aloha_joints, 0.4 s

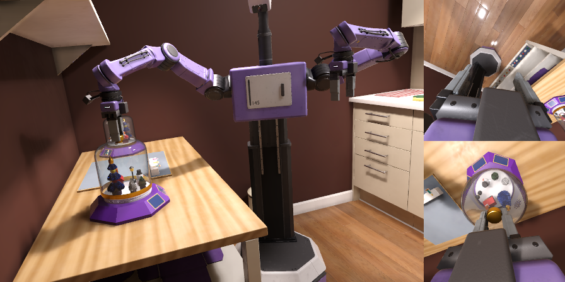R joints 139 36 1 57 -2 -92 -87, 558 -541 255, 0 -2 -100, 99 10 0, 33. L joints 149 68 57 128 79 119 -120, 362 249 303, 0 0 -100, 71 -71 0, 94. Torso joints 758. Base. Camera 1511 -90 459, -96 -13 -24, -11 99 -10
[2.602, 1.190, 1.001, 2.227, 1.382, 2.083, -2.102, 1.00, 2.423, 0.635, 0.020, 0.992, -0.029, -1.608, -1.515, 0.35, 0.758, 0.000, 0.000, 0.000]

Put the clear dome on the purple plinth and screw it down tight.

[2.603, 1.193, 1.000, 2.229, 1.381, 2.084, -2.103, 1.00, 2.413, 0.639, 0.018, 1.010, -0.043, -1.573, -1.523, 0.00, 0.758, 0.000, 0.000, 0.000]
